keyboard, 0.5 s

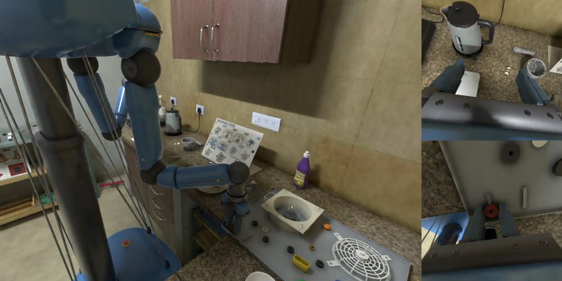R 97 562 542, 0 100 -1, 66 0 -75, 28. L -371 305 1318, 53 71 47, 67 0 -75, 94. Base. Camera 1326, 1 39 92, 100 -3 0

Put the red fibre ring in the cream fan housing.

R> d1 f3 x6
